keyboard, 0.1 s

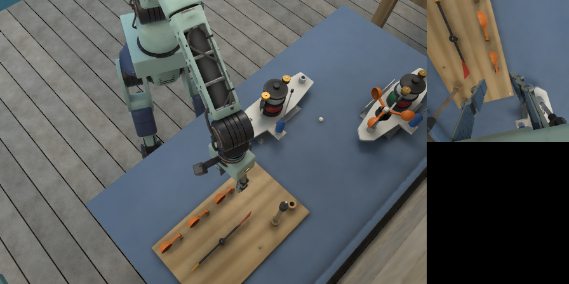R 51 875 357, 4 100 5, -68 -1 74, 56. Base. Camera 1004, 0 88 47, 100 0 0

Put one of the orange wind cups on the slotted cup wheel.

> a1 f8 s1
